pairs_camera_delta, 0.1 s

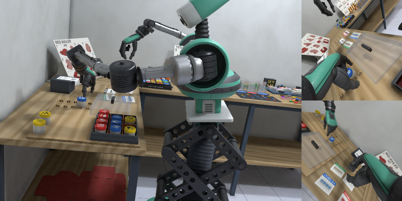R -128 -245 1673, -14 95 28, -94 -3 -35, 16, tips 15 31 124, 24 62 125, 6 62 125, -10 40 66, -22 39 59. L -295 -39 1409, -11 95 30, -27 26 -93, 37, tips 15 -11 125, 15 -82 126, 6 -44 74, -10 -40 66, -21 -39 59. Camera 1298, 13 -95 -28

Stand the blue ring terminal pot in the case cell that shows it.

R: position x=+0 y=+0 z=+0 rotation rx=-0.1 ry=+0.0 rz=+0.0 grip=+1 thumb thumb_x=+0 thumb_y=+1 thumb_z=+0 index index_x=+0 index_y=-1 index_z=+0 middle middle_x=+0 middle_y=-1 middle_z=+0 ring ring_x=+0 ring_y=+0 ring_z=+0 little little_x=+0 little_y=+0 little_z=+0 | L: position x=-29 y=-7 z=+33 rotation rx=+0.5 ry=-2.6 rz=+0.0 grip=+1 thumb thumb_x=+0 thumb_y=+0 thumb_z=+0 middle middle_x=+0 middle_y=+0 middle_z=+0 ring ring_x=+0 ring_y=+0 ring_z=+0 little little_x=+0 little_y=+0 little_z=+0
